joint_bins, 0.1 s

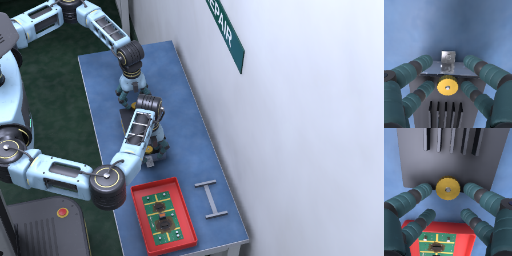R joints 90 38 -92 101 90 -88 56, 469 -125 865, 0 0 -100, 99 11 0, 36, tips 18 -26 131, 19 26 131, -19 24 131, -19 -24 131. L joints 91 36 -92 101 -90 88 69, 464 108 865, 1 0 -100, 100 6 1, 35, tips 19 26 131, 19 -26 131, -19 -25 131, -19 25 131. Torso joints 607. Base. Camera 254 -1244 2349, 19 61 -77, 96 -26 3

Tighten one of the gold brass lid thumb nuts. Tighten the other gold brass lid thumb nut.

128 125 128 124 128 128 80 80 128 128 128 128 128 128 128 128 128 128 128 128 129 128 128 132 127 128 176 80 128 128 128 128 128 128 128 128 128 128 128 128 128 128 128 128
